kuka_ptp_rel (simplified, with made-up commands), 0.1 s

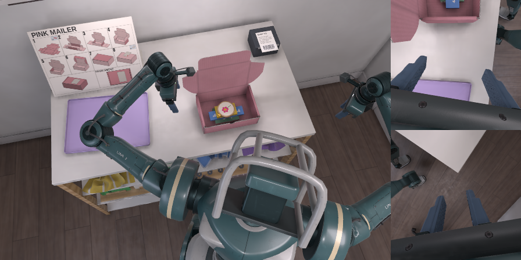R joints 86 46 -64 89 92 -106 -32, 507 -241 1027, 4 15 -99, 97 -26 0, 35. L joints 79 76 -55 112 103 -105 -37, 385 348 1029, 5 -16 -99, -96 -26 0, 91. Torso joints 345. Base. Camera -143 88 2032, 39 14 -91, 30 -95 -2

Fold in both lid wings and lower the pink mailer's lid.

R: PTP_REL {A1 0.04, A2 -0.05, A3 -0.01, A4 0.06, A5 0.00, A6 -0.03, A7 0.10}
L: PTP_REL {A1 -0.04, A2 0.11, A3 0.01, A4 0.00, A5 0.03, A6 0.06, A7 -0.11}
SET_base({forward 1.2, left -4.4, turn_left 1.47})
